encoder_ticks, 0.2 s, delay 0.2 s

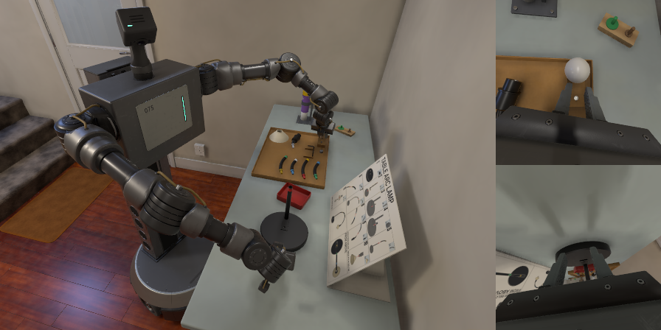R joints 86 6 -134 50 -11 54 59, 620 -24 52, -24 63 -74, -93 -36 -1, 44. L joints 95 62 -131 71 -68 -17 -159, 439 737 65, -9 53 -84, 99 15 -1, 24. Torso joints 709. Base. Camera 858 -533 863, -46 64 -62, 81 59 0
3026,2114,519,2618,1919,2658,2721,44,3134,2757,559,2851,1275,1855,236,24,709,0,0,2048

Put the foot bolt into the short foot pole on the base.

3026,2114,519,2618,1919,2659,2721,44,3124,2751,561,2842,1282,1859,238,24,709,0,0,2048
